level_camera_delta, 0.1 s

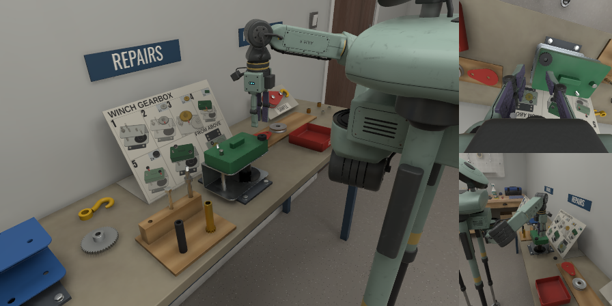R 71 335 852, 0 100 1, -48 0 -88, 39. Base. Camera 536, -3 47 88, 100 5 0

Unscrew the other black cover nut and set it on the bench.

R505507482499554499500 B500500500
